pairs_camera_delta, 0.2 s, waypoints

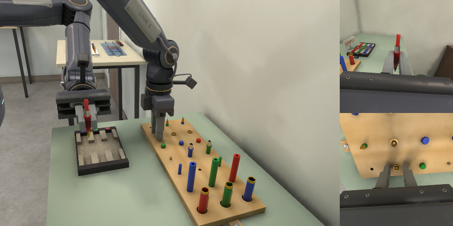R -36 53 719, -6 90 43, 35 42 -84, 26. L -158 19 493, 35 42 -83, -93 10 -34, 10. Base. Camera 374, 6 -90 -43

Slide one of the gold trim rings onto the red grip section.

R: position x=+0 y=+4 z=+2 rotation rx=+0.1 ry=+0.0 rz=-0.1 | L: position x=+0 y=+0 z=+0 grip=-10 | base forward=+0 left=+0 turn_left=+0.0
